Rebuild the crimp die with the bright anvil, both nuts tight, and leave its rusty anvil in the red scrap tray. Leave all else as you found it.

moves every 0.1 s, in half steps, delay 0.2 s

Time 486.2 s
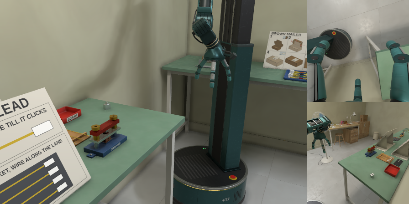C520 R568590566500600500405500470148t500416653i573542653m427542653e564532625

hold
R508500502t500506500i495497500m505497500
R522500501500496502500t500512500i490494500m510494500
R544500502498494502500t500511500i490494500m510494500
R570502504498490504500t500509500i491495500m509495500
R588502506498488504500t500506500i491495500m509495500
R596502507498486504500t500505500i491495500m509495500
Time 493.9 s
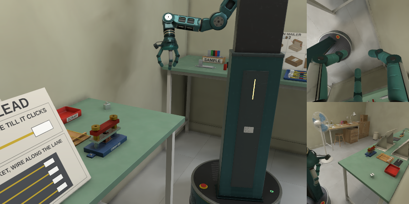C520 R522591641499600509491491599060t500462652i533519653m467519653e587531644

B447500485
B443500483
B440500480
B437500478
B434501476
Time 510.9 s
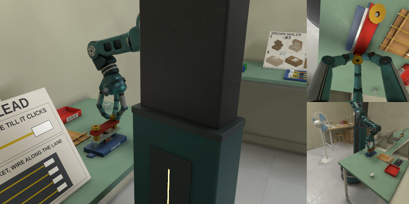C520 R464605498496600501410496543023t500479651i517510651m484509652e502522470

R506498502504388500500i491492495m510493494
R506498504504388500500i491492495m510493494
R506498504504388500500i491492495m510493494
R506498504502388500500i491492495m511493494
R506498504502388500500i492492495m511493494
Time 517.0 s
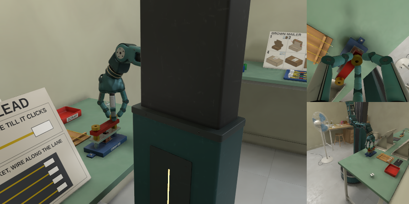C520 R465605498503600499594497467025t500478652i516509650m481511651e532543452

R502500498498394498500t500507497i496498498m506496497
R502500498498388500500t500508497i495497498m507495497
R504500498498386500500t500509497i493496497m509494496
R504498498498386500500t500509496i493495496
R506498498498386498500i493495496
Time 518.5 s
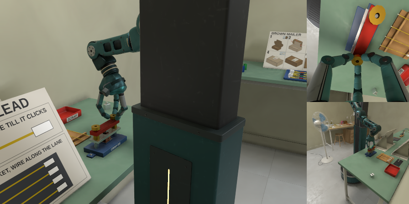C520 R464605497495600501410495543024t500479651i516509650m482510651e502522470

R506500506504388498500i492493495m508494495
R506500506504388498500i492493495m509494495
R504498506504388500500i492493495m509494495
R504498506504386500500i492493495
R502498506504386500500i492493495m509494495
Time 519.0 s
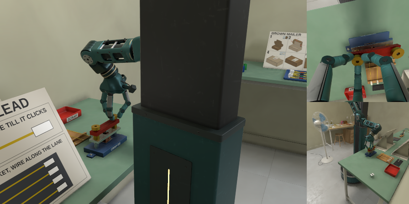C520 R465605497497600496417495444024t500479651i516509650m482511651e509531459

R502498506502388502500i492493496m510494496
R502498504502388502500i493493496m510493495
R500498504502386502500i493493496m510493495
R500498502502386502500i493494496m510493495
R500498502502390502500i493494496m510493495
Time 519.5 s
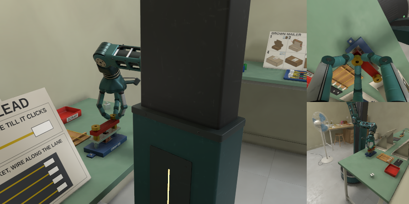C520 R465605497501600495507495400024t500479651i515509650m481511651e523540452

R500498502502398502500i493494496m510493495
R500498502502428504500i493494496m510493495
R500498500500468504500i493494496m510493495
R500498500i493494496m510493495
Ri493494496m510493496
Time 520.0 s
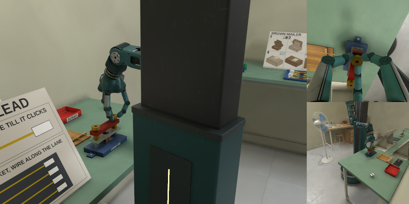C520 R465605498503600498572496430024t500479651i515509650m481511651e531543450

Rt500507497i494494496m509494496
Rt500503499i497497499m504497499
R500496500t500499500i501500500m500500499
R500496500500510500500t500499500m499501500
R500498500500524500500t500498500i501501500m499501500
R500500500500552500500t500498500i502501500m498501500
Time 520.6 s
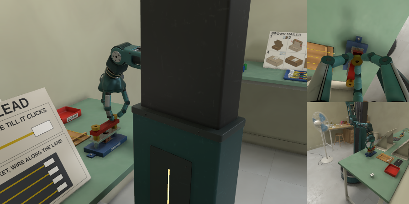C520 R465605498502600497570496428027t500477652i517510650m480512652e531543450

R502500500500584500500t500496500i503502500m497502500
R500500500500602498500t500497500
R498500500500610498500
R498500500502612500500i502501500
R500500500502614500500t500499500i503502501m499501500
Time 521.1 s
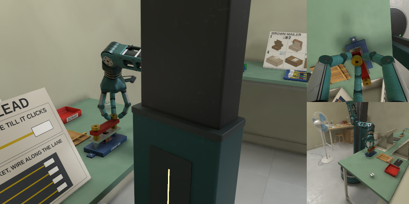C520 R465605498500600496502496400034t500474652i520511650m477513652e523540451

R500500500500614498500t500498501i504502502
R500498500498612498500i504502502m498501501
R500498500498610500500
R500500500500612500500t500499500
R500500500500612498500i501501500
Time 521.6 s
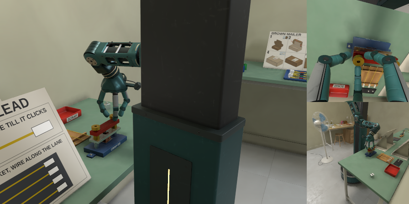C520 R465605498496600498414496449040t500472653i524514652m475514652e509531459

R500498500498612500500
R500498500498612500500
R500500500498612500500
R500500500498612500500
R500500502500612500500
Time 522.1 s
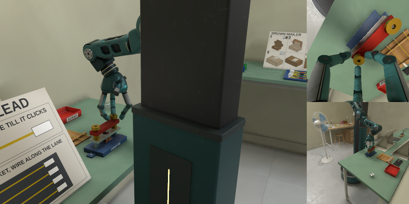C520 R465605498497600502413496549041t500471652i525514652m475515653e502522470

R500500502500612502500
R500500500500612502500
R500500500500610502500
R500500500500612502500
R502500500500612502500
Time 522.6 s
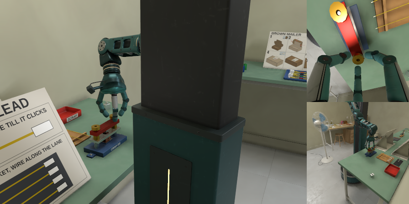C520 R465605498501600504498496600041t500471652i525514652m475515653e512528471

R502500500500612502500
R500502500500612500500
R502502500500612500500
R502500500502612502500
R502500500502612500500
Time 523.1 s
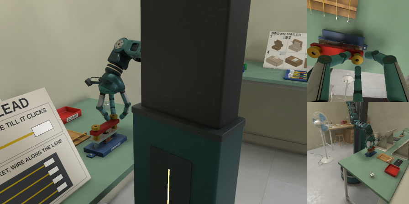C520 R465605498504600501585496552041t500471652i525514652m475515653e525538461

R500500500502608500500
R498500500502604500500
R498500500502584502500
R498500500502544502500
hold
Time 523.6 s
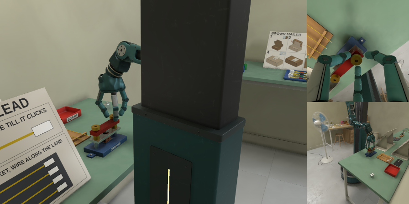C520 R465605498503600498592496461041t500471652i525514652m475515653e532542452

hold
hold
R502502500t500505500i496498500m505497500
Rt500510500i491495500m510494500
R502502500500500498500t500502500i498499500m503498499
R502502500500498498500t500505498i492496497m508495497
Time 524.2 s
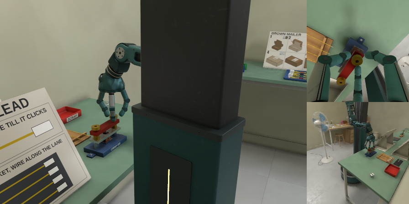C520 R465605498503600499590497456037t500473652i524514652m477513653e532543451

R500502500500486500500t500508496i490494495m511494494
R500500500500468500500t500510496i489494495m511493495
R502498500500438500500t500509497
R502498500498410500500t500506498i497498499m507496497
R502500500498394500500t500508497i495497498m507495497
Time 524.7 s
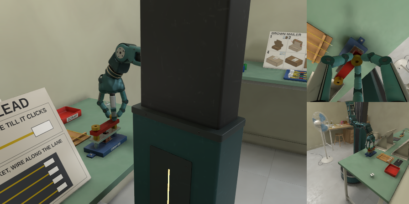C520 R465605498504600499596496472024t500478652i515509650m482510651e531542453

R502500498498388500500t500509496i494496497m509494496
R504498498500386500500t500510496i492495496m510494495
R504498498498386500500i492495496m509494495
R504500498498388498500i492494496m509494496
R504498498498388498500i492494496m508494496
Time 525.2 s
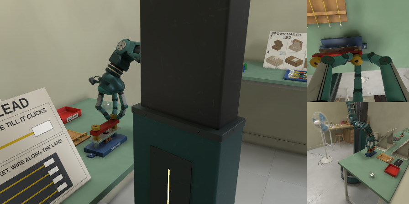C520 R465605498503600504576495565023t500478652i516509650m483510651e523537463

R506498498500388498500
R506498498500388498500i492494495m508494496
R506498498500388496500i492493495m508494496
R508498500500388496500i491493495m508494496
R508498500500386496500i491493495m508494496
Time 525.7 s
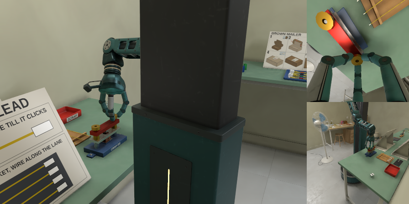C520 R464605498498600505482495598023t500478652i516509651m483510651e509526472

R508498500500386496500i491492494m508494496
R508498500502388498500i490492494m508494496
R508498502502388498500i490492494m508494496
R508498502502388498500i490492495m508494496
R508500502504388498500i490492494m508494495
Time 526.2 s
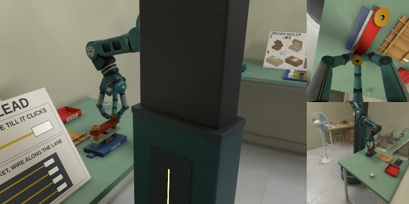C520 R464605498495600501406495534023t500479651i516510651m483510652e502523468

R508500504504388500500i490491494m508494495
R508498504504388500500i490491494m508494495
R506498504504388500500i491491495m509494496
R506500506502388500500i491491494m509494496
R506498506502386500500i491492495m509494496
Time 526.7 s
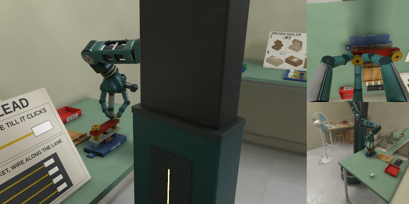C520 R464605497496600496423495436024t500479651i516509650m482510651e512534457

R506498506502386502500i491491495m509493496
R504500504502388502500i491492494m509493495
R504498504502388502500i491492494m510493495
R504498504502390504500i492492494m509493495
R502498504502396504500i492492495m509494496
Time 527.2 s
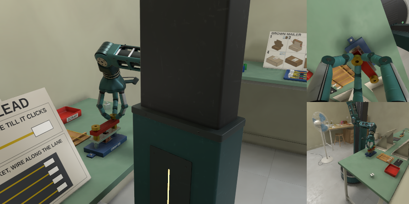C520 R465605497502600495517494402023t500479651i515509650m482510652e526541451

R500498504502428504500i492492495m509494496
R500498504502468502500i492492495m509494496
Ri492492495m509494496
Ri492492495m509493496
Rt500508497i493492495m508494496
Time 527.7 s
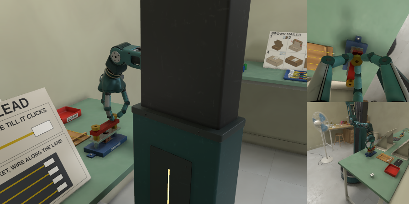C520 R465605497504600497572496431023t500478652i515509650m482510652e531543450

Rt500504499i497497498m503497499
R500496502t500499500i501500500m499500500
R500496502500512502500
R500498502500526502500t500498500i501501500m499501500
R500498502500552500500t500498500i502501500m499501500
R500498500500582500500t500496499i504502500m497502499
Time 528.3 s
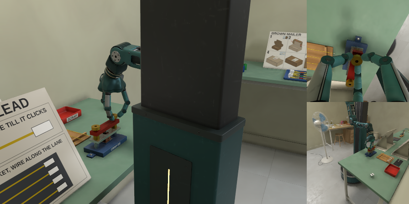C520 R465605498503600497568496427027t500477652i516509650m480511652e531543450

R498498500500602500500t500495500i506503501m495503499
R498500500500608500500t500497501i506504502
R498500502500610500500t500498501i505503502m497502501
R500500500500610498500
R500500500500610498500i502501501
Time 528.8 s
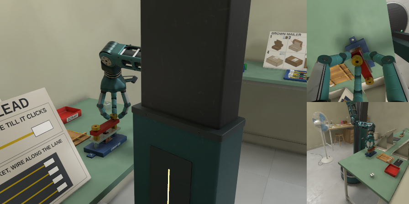C520 R465605498499600495492495400039t500471652i522513651m475514652e521539452

R498500500500608498500
R498498500500608498500
R500498500500610500500
R500500500500610500500
R500500500498608500500
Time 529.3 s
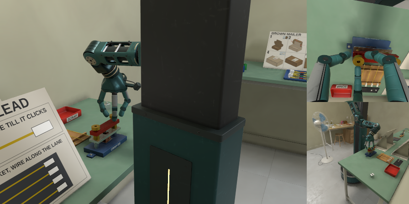C520 R465604498496600498411496454042t500471653i525514653m474515653e507530461

R500498500498608500500
R502498500498610500500
R502500500500610500500
R500500502500608500500
R500500502498608500500
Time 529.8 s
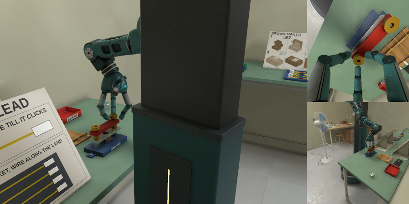C520 R465604498496600502415496552042t500471653i525514653m474515653e503523471

R500500502500610502500
R502500500500582500500
R502500498498538500500
hold
hold
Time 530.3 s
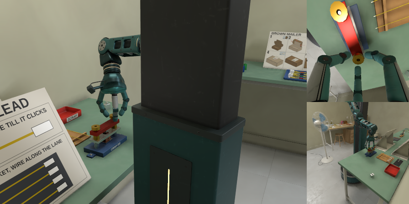C520 R465604498500600504484496599042t500471653i525514653m474515653e511527472

hold
hold
hold
R500500502
hold
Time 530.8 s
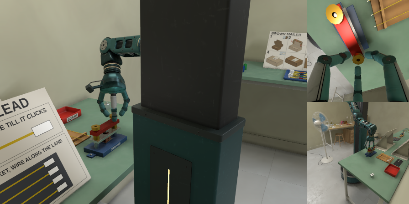C520 R465605498500600504486496599042t500471653i525514653m474515653e511527472

hold
hold
R498500496t500503500i497498500m503498500
R496500492500500502500t500509500i492495500m508495500
Rt500503499i498499499m502499499
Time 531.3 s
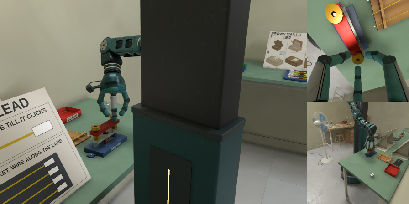C520 R465605498500600504485496599042t500471653i525514653m474515653e510527472

R500500498500498500500t500505498i493496497m507496497
R500500500500486500500t500503500i496498500m504498500
R500500500500468500500t500503501i499500501m503498501
R500500500500436500500t500502501i502501501m497502501
R502502500500408500500t500502500i499499499m501500499
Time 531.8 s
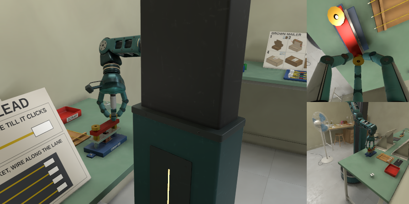C520 R464605497499600504478496598027t500479652i519511652m481511652e509526472

R500500500502394500500t500504498i493496497m506496497
R500498500502392500500t500508497i487493495m512493495
R500498500500392498500t500510495i485492493m515491493
R500498498500390498500
R500498498500390500500m513492494
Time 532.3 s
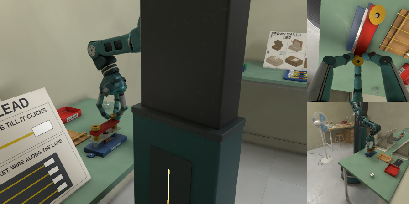C520 R464605497495600502411495545024t500480652i518510652m482511652e502522469

R500498498500390500500i488493494
R500498498502390500500
R500498498502390502500m513492494
R500498498500390502500
R500498498500390502500
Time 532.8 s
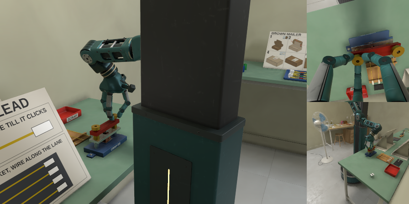C520 R464605497497600497415496448024t500480652i517510652m482510652e509532459

R500498498502390502500
R500496496502390502500
R500496496500390502500i488492494m512491494
R500494498500390502500i489492494m512491494
R500492498500392504500i489492494m511491494
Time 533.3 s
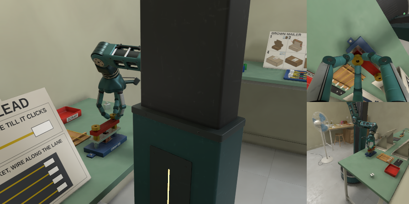C520 R465605497502600496500496400023t500479652i517510652m483510652e523540451

R498492496500400504500i489492494m511491493
R498492498500434504500t500511495i489492494m511491493
Ri489492494m511491494
Rt500509496i492493495m509492495
Rt500507497i494494496m507493496
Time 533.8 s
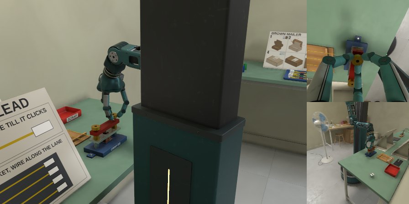C520 R464604497504600498571496430023t500479652i517510652m483510652e530542450

Ri494493496m507493496
Ri494493496m506493496
Rt500508497i494493497m507493496
R500500498i494493497m507492496
Ri494493497m507492496
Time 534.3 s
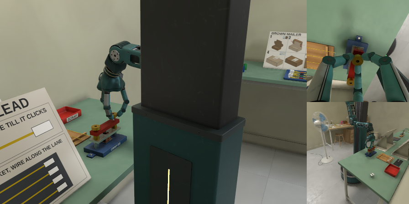C520 R464604497503600498571496430024t500479652i517510652m482510652e530543450

R500500498i494493497m506492497
Ri494493497m506492497
Ri494493497m506492497
R500492496i494493497m506492496
R500478496i494493497m506492496
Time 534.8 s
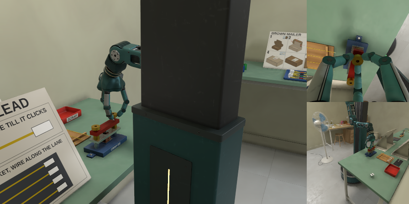C520 R464604497503600498571496430024t500479652i517510652m482510652e531543450

R506470494t500509496i493492496m508491495
R519472487500502500500i495493497m506492496
R537488474500504500500i494492496m506492496
R554514461500506500500t500510496i493491496m507491496
R567536449500508498500t500511495i491490494m509490494
